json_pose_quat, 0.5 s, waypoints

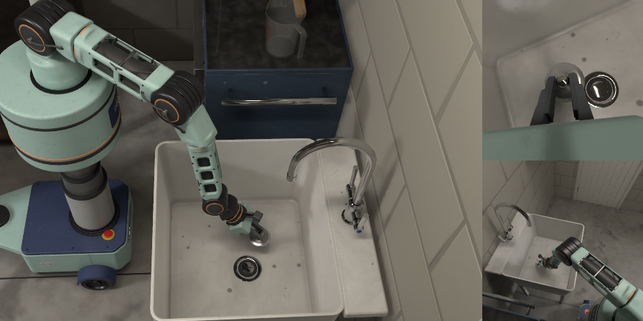R 606 -332 91, 64 -14 -75, -21 -98 0, 19. Camera 416 -1214 1738, 7 58 -81, 100 -6 4
{"arm": {"position": [0.606, -0.332, 0.091], "rotation": [0.036, 0.931, -0.099, 0.349], "gripper": 0.019}}

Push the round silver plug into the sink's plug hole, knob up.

{"arm": {"position": [0.578, -0.381, 0.070], "gripper": 0.000}}
